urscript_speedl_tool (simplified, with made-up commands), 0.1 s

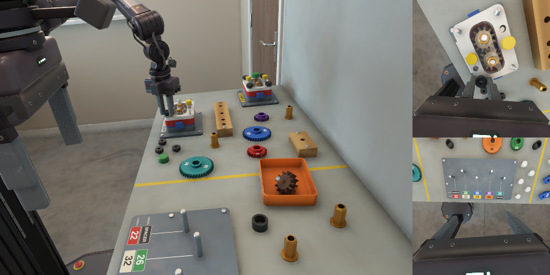R -180 156 253, 0 100 0, 14 0 -99, 110. L -172 382 886, 0 100 0, 90 0 -44, 25. Base. Camera 470, -4 49 87, 100 9 0

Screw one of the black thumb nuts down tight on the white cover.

right: speedl(in_tool([0.000, 0.000, 0.000, 0.00, 0.00, 0.00]), a=5)
right: rq_move(0)
left: speedl(in_tool([0.000, 0.000, 0.000, 0.00, 0.00, 0.00]), a=5)
left: rq_move(162)
set_base([0.000, 0.000, 0.00])
